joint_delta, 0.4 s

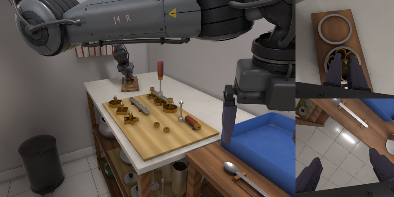R joints 20 1 21 82 14 -99 72, 529 -377 237, 9 13 -99, 96 -28 5, 94. L joints 12 67 -81 79 -7 -46 -22, 230 623 55, 17 57 -81, 96 -28 0, 17. Torso joints 657. Base. Camera 347 -641 417, 0 92 -38, 100 -1 -3

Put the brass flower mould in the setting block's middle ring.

L500498500497501501500526
